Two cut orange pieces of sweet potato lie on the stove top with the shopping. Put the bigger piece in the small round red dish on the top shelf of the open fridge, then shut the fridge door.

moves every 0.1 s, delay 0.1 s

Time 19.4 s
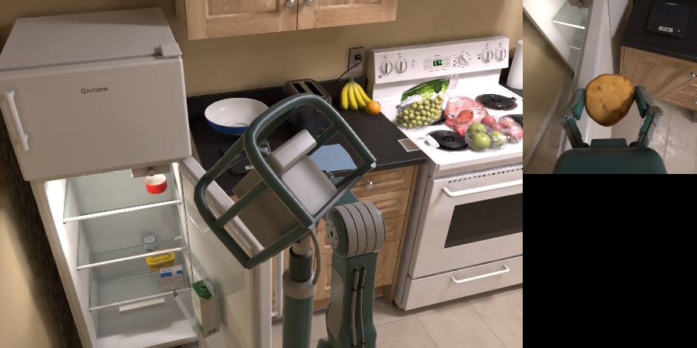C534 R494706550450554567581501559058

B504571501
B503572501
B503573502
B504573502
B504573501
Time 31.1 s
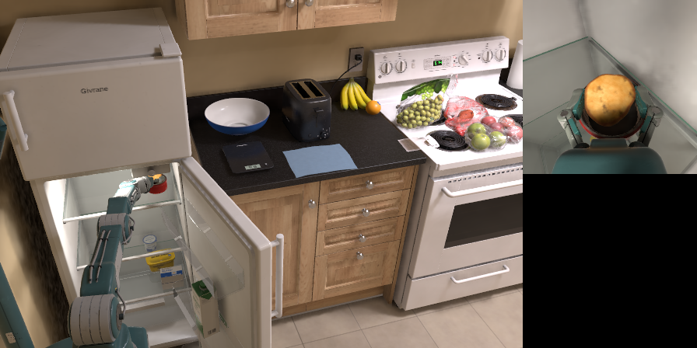C534 R391789679528529591596500471058

hold
hold
R501498498
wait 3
R500498498500500501512
R500497498
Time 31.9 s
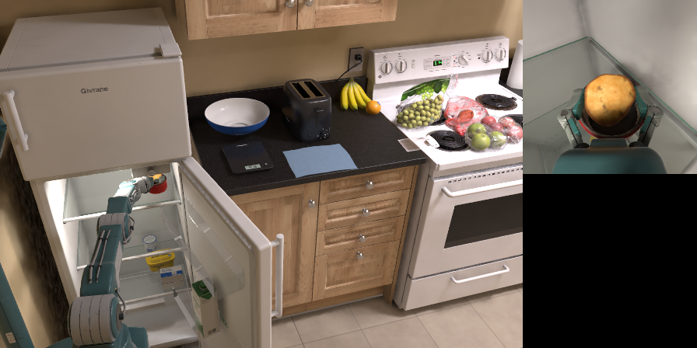C534 R391789679528529591596500471059

R501490498504499499500
R499483497507500498500
R487480492507501498500
R473484486505501499500
R465490481502501499500
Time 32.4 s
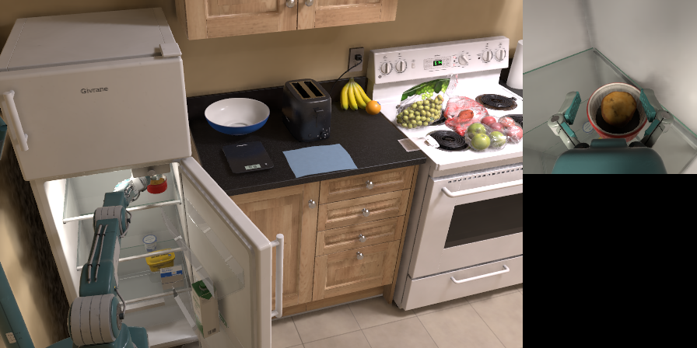C534 R387783677529521594596500471070

R462496479499502500500
R461498477497501501500
R463499477496500501500
R470498480496500501500
R479499486497500501500
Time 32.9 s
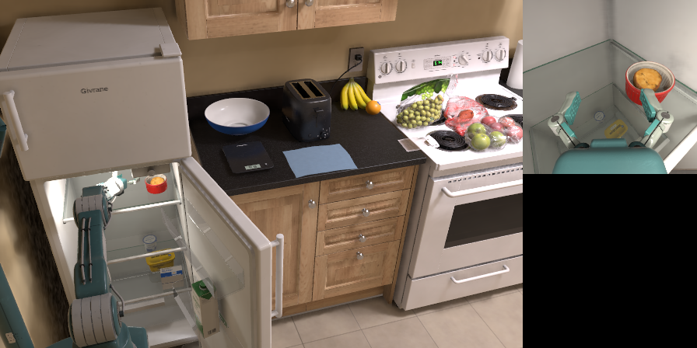C534 R367782666529524593595500470070

R490499492
R498499497
hold
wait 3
R501498500
hold
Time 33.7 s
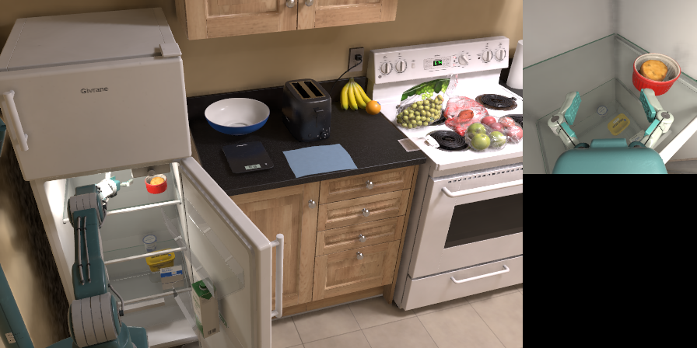C534 R363782664529526592595500470070

hold
hold
B497499501
B489497502
B477494504
R502498499 B465491506
